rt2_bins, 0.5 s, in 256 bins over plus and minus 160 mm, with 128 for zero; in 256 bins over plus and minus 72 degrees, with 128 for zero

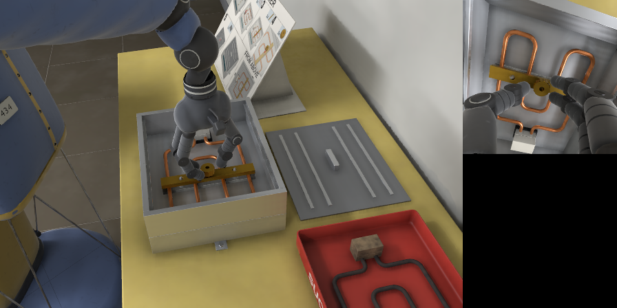R 643 -167 927, 0 0 -100, -87 -48 0, 32, tips 0 -28 177, 15 27 178, -15 27 178. Camera 795 -886 1580, -11 75 -65, 99 10 -5

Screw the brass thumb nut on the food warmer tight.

0 126 129 128 128 128 221 202 128 128 128 128 128 128 128 128 128
